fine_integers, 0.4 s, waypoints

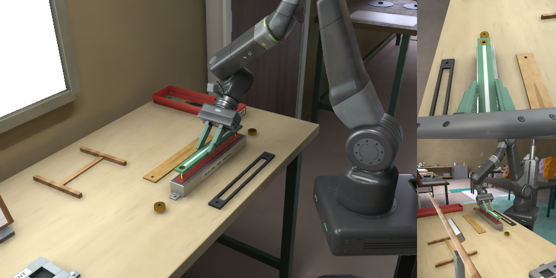R 487 -90 80, 43 63 -64, 83 -56 0, 27. Base. Camera 458 975 705, 2 -87 -49, -100 0 -3
48732,-8960,8001,-22418,-11870,-10440,2722,0,0,0

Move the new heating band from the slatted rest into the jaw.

48736,-9093,7035,-22434,-11867,-10435,39,3,-5,0
